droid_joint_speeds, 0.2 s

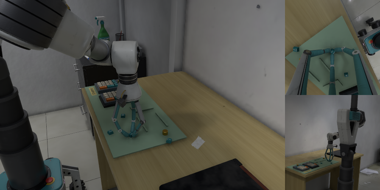R joints 76 67 -112 122 63 -64 -54, 426 -317 20, 1 0 -100, -45 89 0, 14, tips 0 -12 199, 13 7 200, -12 6 200. Torso joints 401. Base. Camera 222 -960 528, 32 82 -47, 93 -37 -2

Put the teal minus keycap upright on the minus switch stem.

[0.00, 0.00, 0.00, 0.00, 0.00, 0.00, 0.00, 1.00, 0.000, 0.004, -0.005, -0.004, -0.004, -0.007, 0.003, 0.000, -0.007, 0.000, 0.000, 0.000, 0.00]
